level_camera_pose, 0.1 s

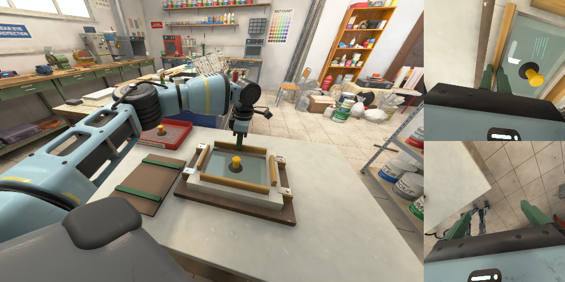R 463 230 -36, 0 100 0, 82 0 -57, 110. L 110 343 450, 1 100 0, -27 0 -96, 12. Base. Camera 427, 0 59 81, 100 0 0
R616558241500600500582500443110 L527586362501600500473500404012 B500500500

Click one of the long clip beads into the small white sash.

L528584362503600500473500404000
